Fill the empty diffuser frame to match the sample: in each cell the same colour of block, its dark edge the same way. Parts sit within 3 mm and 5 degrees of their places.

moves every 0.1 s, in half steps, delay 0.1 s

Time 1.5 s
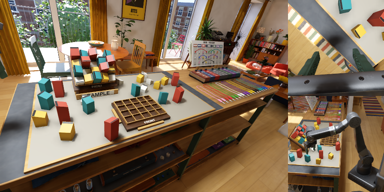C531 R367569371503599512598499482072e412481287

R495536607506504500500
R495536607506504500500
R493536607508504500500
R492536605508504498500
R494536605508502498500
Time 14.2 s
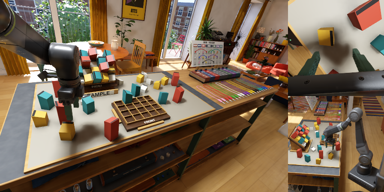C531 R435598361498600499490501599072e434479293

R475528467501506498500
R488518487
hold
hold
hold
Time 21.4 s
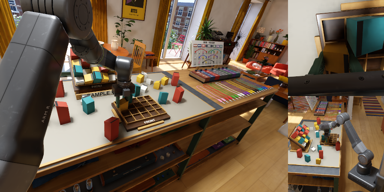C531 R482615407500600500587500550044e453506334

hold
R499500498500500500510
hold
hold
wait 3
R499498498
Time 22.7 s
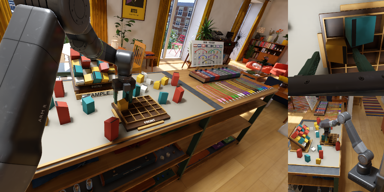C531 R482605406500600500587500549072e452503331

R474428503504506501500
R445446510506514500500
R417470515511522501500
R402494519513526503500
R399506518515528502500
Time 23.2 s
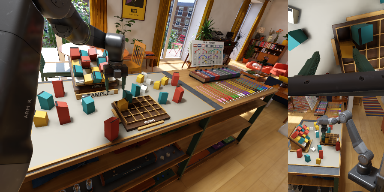C531 R468591410500600506593497538072e446496324

R399514518514528505500
R401514517514528505500
R404520519514526505500
R408530518514524505500
R419544515512522505500
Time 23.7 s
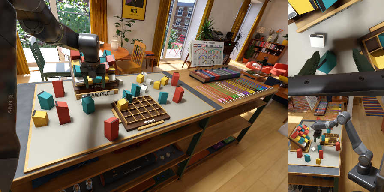C531 R441595415500598519599497512072e434495322

R435554511510518506500
R456552507507512504500
R474540503505506503500
R488522501
R496508499502502501500
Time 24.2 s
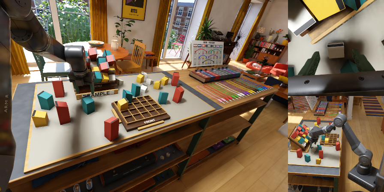C531 R428607418500597525600500500072e427499326

hold
R501500498
hold
hold
R504500499
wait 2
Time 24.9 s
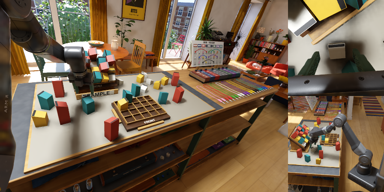C531 R428607418500597526600500499072e426499326

hold
R501514496
R503532495499498498500
R503548495
R501554498500500500500
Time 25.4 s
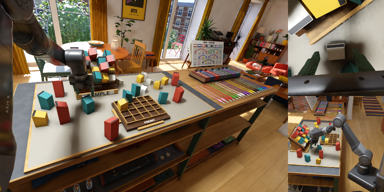C531 R428612418500597525600500500072e426500328

R501544498
R501530498
R501514498
hold
hold
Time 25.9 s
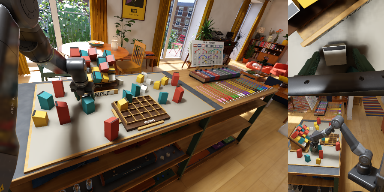C531 R428620418500597526600500499072e425504332

R499500498500500500461
hold
hold
hold
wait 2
R501498498
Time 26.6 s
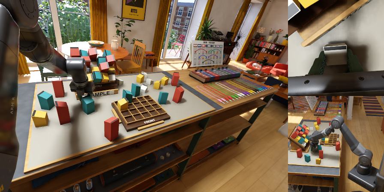C531 R428620418500597525600500499044e425504332

R501488498
R501474498
R504450499
R508428498500498500500
R509412496
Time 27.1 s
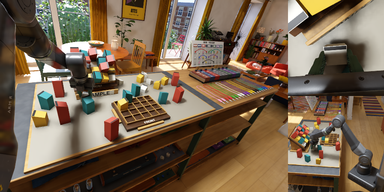C531 R429612418500597526600500500043e426501329

R513404495500498500500
R525410493500494500500
R543424491500490500500
R568452484498486501500
R588476479498482501500
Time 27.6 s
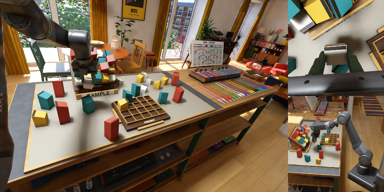C531 R436589416499597526600500506043e431493319

R598488479500480500500
R599492476500480500500
R599492476500480500500
R597492477499478498500
R597492477499478498500
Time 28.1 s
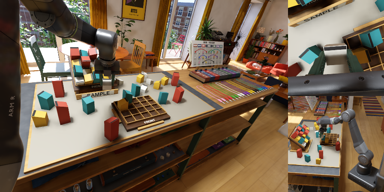C531 R462586411493597524597500525043e443490315

R597494477500480500500
R597504477500480500500
R593518478500480500500
R584532480500482500500
R570542484502486499500
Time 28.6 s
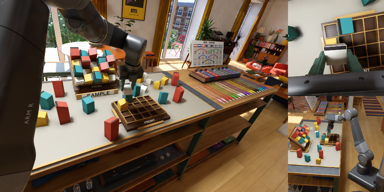C531 R488587405489597523590501543043e455491316

R550542487502490499500
R530536490499492498500
R513520495499496498500
hold
hold
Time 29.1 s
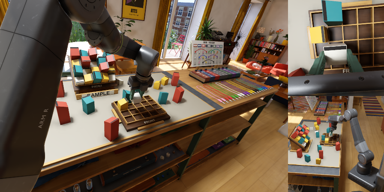C531 R498596403487597522587500550043e463495319

hold
hold
R498502499
R496502499
hold
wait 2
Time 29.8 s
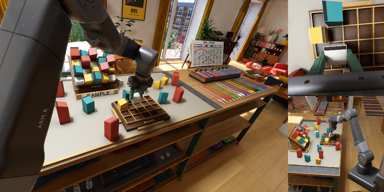C531 R498596403487597522587500550043e463495319

R499514498
R499532498502500501500
R499554498
R501564496
R499556498
R499538498
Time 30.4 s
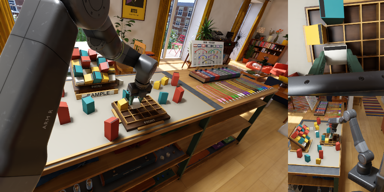C531 R498606403487596523587500550043e465499323

R497528497
R499522496
R499522498
R498526499
hold
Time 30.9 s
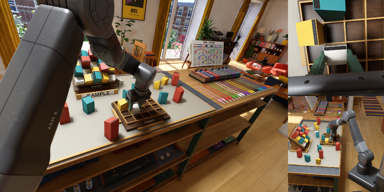C531 R498614402487596523587500550043e466502326

R498504499
hold
hold
R498500499
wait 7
R498500499500500500511
hold
hold
hold
hold
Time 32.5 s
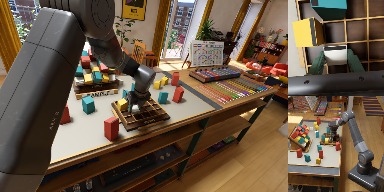C531 R498615402487597523587500550055e466502327

hold
R499498498
R499490498
R498478499500502500518
R498466499
R495456497
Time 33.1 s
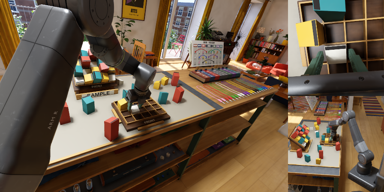C531 R498612402487597523587500549054e465501326

R482442494499498498500
R463434487498498499500
R437440479495498497500
R417456474493498496500
R403474469492498494500
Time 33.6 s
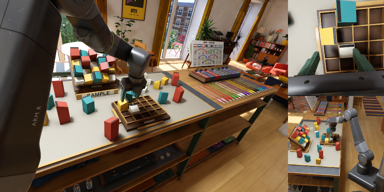C531 R488597400488597520586500550072e459493318

R398484467493496496500
R396488467491496496500
R399488468491498496500
R399488468493498496500
R398488467493496496500
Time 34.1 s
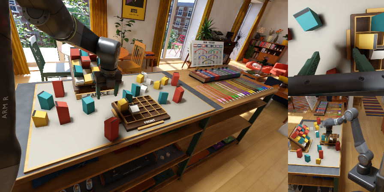C531 R461592392493599513585499552072e445486309

R398488467491496496500
R399488468491496496500
R398490467491496496500
R400492466493498496500
R407500468493498496500
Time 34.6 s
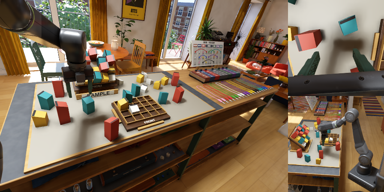C531 R433589383497600505583500555072e433483302

R419506474493498498500
R437516479494498500500
R459520486496498499500
R481514492
hold
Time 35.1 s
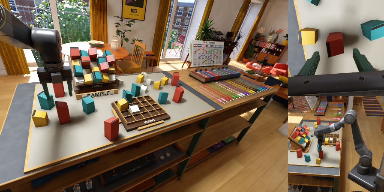C531 R416591378500600499582500557072e425483301

hold
hold
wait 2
R503502497
hold
hold
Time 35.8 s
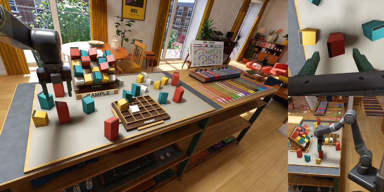C531 R416592378500600499582500557072e425483301

R501504498
R503518497
R505538497502498499500
R503560497
R501572498
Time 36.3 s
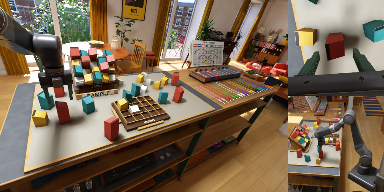C531 R417597378500600500582500557072e425484303

R501560498
R501538498500500500461
R501516498
R501506498
hold
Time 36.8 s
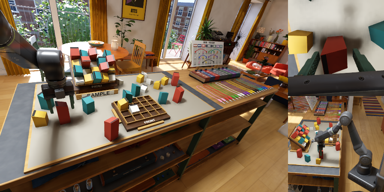C531 R417608378500600500582500557072e422488309

hold
hold
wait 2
R501498498
R501488498
R502472499500502500500
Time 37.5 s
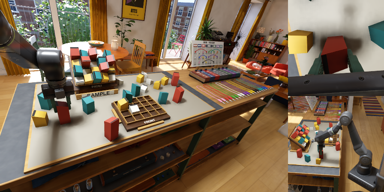C531 R417608378500600500582500557044e423488309

R510448506500508500500
R521428511500516500500
R532416519500524500500
R540412525500530500500
R547414529500536500500
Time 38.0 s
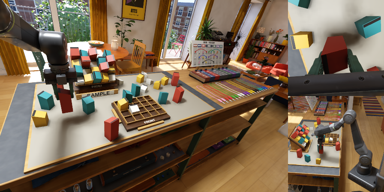C531 R422590381500600500589500545044e426484303

R552420532500542500500
R562448540500552500500
R575478549500560500500
R583494555500564500500
R584494554502566499500
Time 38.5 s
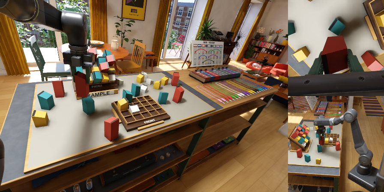C531 R439576392500600499600500499044e433484305

R584492553502568499500
R584492553500566500500
R582496553500566500500
R582498553501566498500
R577502550501562498500
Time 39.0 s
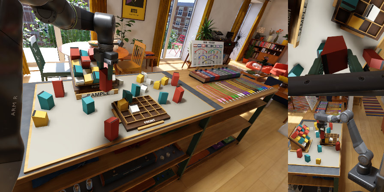C531 R461574407499600500580500440044e441492318

R569510544500556500500
R552518534500542500500
R535522522502528499500
R517514508502514499500
R504504501
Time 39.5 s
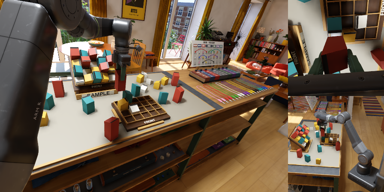C531 R476578417500600500550500413044e449501330

hold
hold
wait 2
R497500497
hold
hold
